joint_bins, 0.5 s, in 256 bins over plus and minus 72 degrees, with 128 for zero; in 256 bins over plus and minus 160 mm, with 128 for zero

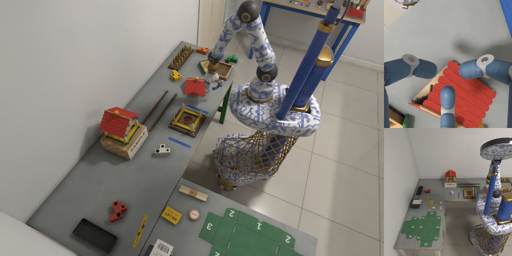R joints 6 23 -7 139 9 18 -33, 358 -61 93, 1 0 -100, 98 22 1, 28, tips 0 -22 133, 19 11 132, -19 11 133. Torso joints 585. Base. Camera 296 1075 1183, 9 -59 -80, -98 -18 3

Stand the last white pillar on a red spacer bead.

170 134 129 127 135 124 109 50 128 128 128 128 128 128 128 128 128 128 128 128 128
